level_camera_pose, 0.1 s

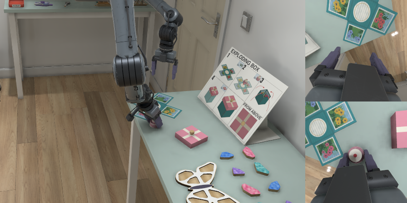R 85 934 1410, 35 87 36, 72 0 -69, 48. L 122 845 1702, 0 99 -10, -94 3 34, 94. Base. Camera 956, 4 51 86, 100 -8 0
R521733603535587536572500431048 L531711676500599490406503534094 B500500500

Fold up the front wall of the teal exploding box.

R521733603535587536572500431047 L531712676
